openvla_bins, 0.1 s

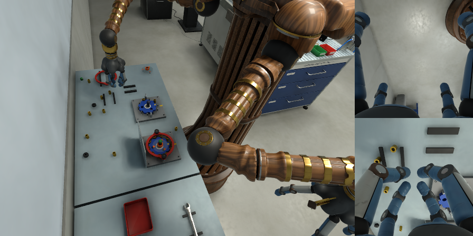R -362 -212 1174, -8 64 76, 88 40 -24, 26, tips 0 -23 179, 22 0 179, 0 23 179, -23 0 179. L 447 308 650, -9 64 76, -85 -45 28, 195, tips 0 110 179, 110 0 179, 0 -110 179, -110 0 179. Base. Camera 1763, 9 -64 -77

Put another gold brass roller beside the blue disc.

113 126 133 126 141 144 34 128 128 128 128 128 128 128 128 128 128 128 128 128 128 128 128 128 128 255 128 128 128 128 128 128 128 128 128 128 128 128 128 128 128
